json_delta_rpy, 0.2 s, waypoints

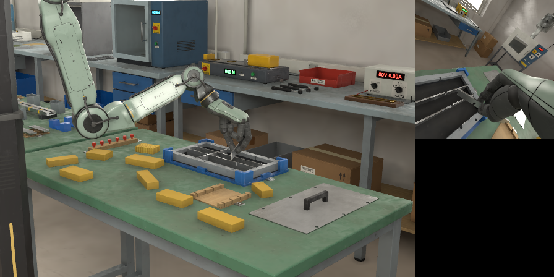R 591 -172 107, 5 -6 -100, 69 -72 8, 0, tips 19 46 148, 31 63 151, 8 64 150, -13 51 67. Base. Camera -472 -1691 624, 51 82 -26, 85 -53 0

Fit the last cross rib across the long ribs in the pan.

{"arm": {"position": {"x": 29.7, "y": 28.6, "z": 0.0}, "rotation": {"roll": 0.0, "pitch": 0.0, "yaw": -13.5}, "thumb": {"thumb_x": 2.4, "thumb_y": 18.6, "thumb_z": -6.7}, "index": {"index_x": -2.7, "index_y": -10.5, "index_z": -4.1}, "middle": {"middle_x": -0.4, "middle_y": -7.6, "middle_z": -3.8}, "ring": {"ring_x": 0.0, "ring_y": 0.0, "ring_z": -0.1}}}
